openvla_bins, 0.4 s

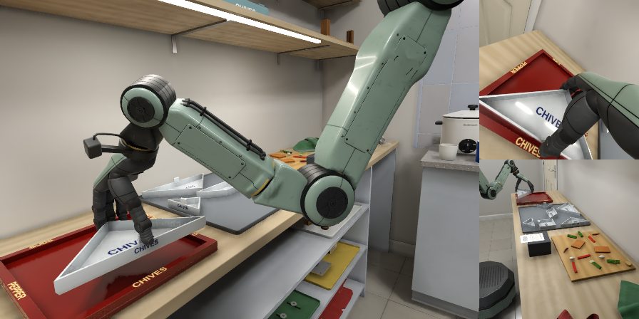R -221 137 550, 13 98 16, -78 0 62, 115, tips 19 -16 146, 30 132 146, 4 135 147, -16 125 145. Base. Camera 333, -4 -98 -21

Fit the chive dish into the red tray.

126 132 126 127 127 128 255 128 127 128 127 128 128 128 128 128 128 128 128 128 128 128
